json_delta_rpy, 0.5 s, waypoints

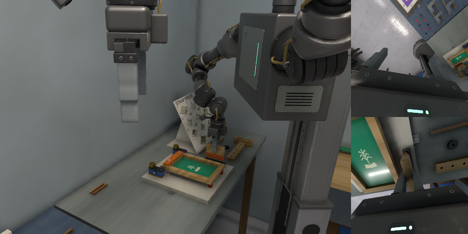R 157 -313 103, 0 0 -100, -52 -85 0, 17. L 427 477 587, 0 0 -100, 0 -100 0, 110. Base. Camera 381 856 703, -3 -93 -36, -100 2 2

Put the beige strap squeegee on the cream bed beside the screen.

{"right": {"position": {"x": 0.6, "y": -0.8, "z": -10.2}, "rotation": {"roll": 0.1, "pitch": 0.2, "yaw": -0.2}, "grip": 0.00}, "left": {"position": {"x": -0.7, "y": 1.0, "z": -0.6}, "rotation": {"roll": -0.1, "pitch": 0.0, "yaw": 0.0}}, "base": {"forward": 0.1, "left": -0.1, "turn_left": 0.0}}
